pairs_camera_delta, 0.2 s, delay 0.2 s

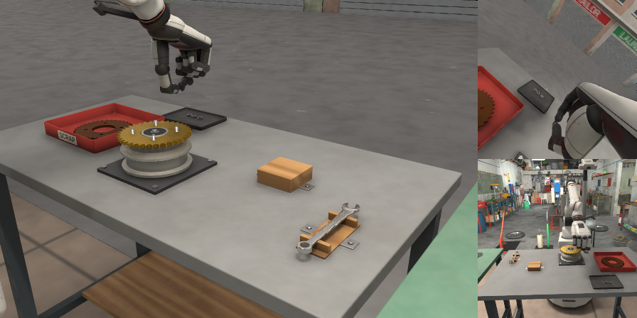R -136 -155 1100, 5 90 43, 53 -38 76, 0, tips 24 51 154, 26 79 157, 9 64 91, -14 60 81, -31 59 74. Base. Camera 409, -1 -92 -39

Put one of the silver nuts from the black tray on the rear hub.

position x=-8 y=+9 z=-19 rotation rx=+0.1 ry=-13.3 rz=-4.6 thumb thumb_x=+1 thumb_y=+3 thumb_z=-1 index index_x=+0 index_y=-3 index_z=-2 middle middle_x=+0 middle_y=+0 middle_z=+0 ring ring_x=+0 ring_y=+0 ring_z=+0 little little_x=+1 little_y=+0 little_z=+1 | base forward=+0 left=+0 turn_left=+0.0
